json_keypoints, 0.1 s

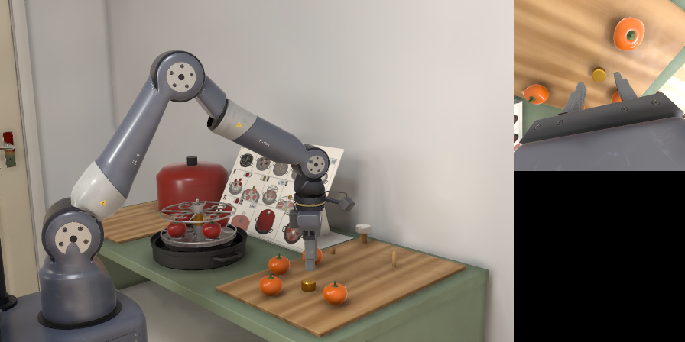R 518 -198 80, 0 0 -100, -75 -67 0, 54. Base. Camera -413 -1142 562, 62 75 -20, 77 -64 -3
{"arm": {"points": [517.4, -197.3, 200.3, 545.5, -172.9, 80.3, 489.9, -222.5, 80.3]}, "base": [0.0, 0.0, 0.000]}

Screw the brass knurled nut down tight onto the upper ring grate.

{"arm": {"points": [518.0, -197.3, 179.6, 546.4, -173.0, 59.7, 490.8, -222.5, 59.6]}, "base": [0.1, -0.2, 0.000]}
